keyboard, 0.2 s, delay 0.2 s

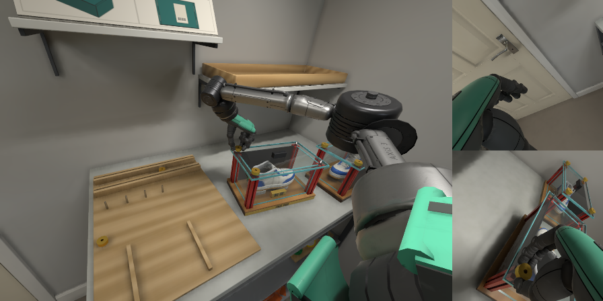R 69 320 556, 0 100 0, 92 0 40, 18, tips 16 30 125, 24 62 125, 7 63 125, -10 43 56, -22 42 51. L -470 124 8, 0 100 0, 66 0 -75, 96, tips 15 12 123, 21 -106 124, 4 -106 125, -13 -107 122, -28 -104 102. Base. Head -42 26. Camera 495, 5 52 85, 100 -9 0

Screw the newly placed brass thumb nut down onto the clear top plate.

R> q20 z7 thumb 0 -3 0 index 0 2 0 middle 0 3 0
